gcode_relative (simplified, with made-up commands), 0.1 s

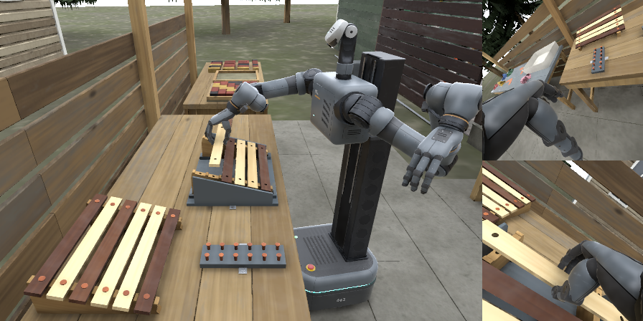R 583 46 163, 5 8 -100, 98 -19 3, 33, tips 17 21 123, 26 70 124, 6 70 125, -15 71 121. L 100 600 264, 0 -1 -100, -87 -49 1, 96, tips 17 13 122, 29 -106 123, 6 -107 125, -18 -107 121. Base. Camera 692 1239 702, -15 -87 -47, -99 17 -1

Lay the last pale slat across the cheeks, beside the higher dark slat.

T1 G91 G1 X-0.5 Y0.2 Z-8.9 A0.0 B0.0 C0.0 S17.7
